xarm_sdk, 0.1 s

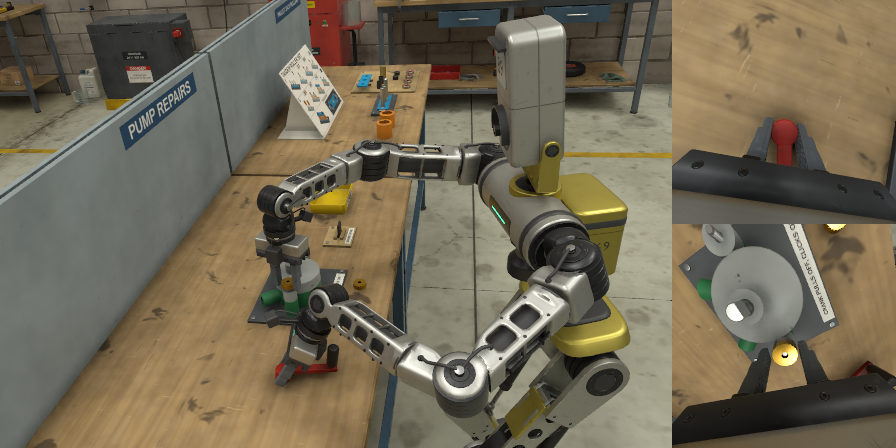R 571 -65 946, 0 0 -100, -85 53 0, 39. L 598 135 866, 52 -5 -85, -15 -99 -3, 31. Base. Camera 517 1006 1725, -5 -86 -51, -99 11 -8
right.set_servo_cartesian([571.4, -64.6, 946.5, -179.9, 0.2, -122.2])
right.set_gripper_position(301)
left.set_servo_cartesian([598.3, 135.2, 866.4, -177.9, -31.7, -10.0])
left.set_gripper_position(238)
base.move(0.0, 0.0, 0.0)

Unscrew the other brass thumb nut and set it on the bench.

right.set_servo_cartesian([571.4, -64.9, 946.4, -180.0, 0.2, -124.7])
left.set_servo_cartesian([598.3, 135.3, 866.5, -177.9, -31.5, -10.0])
left.set_gripper_position(160)
base.move(0.1, 0.0, 0.0)
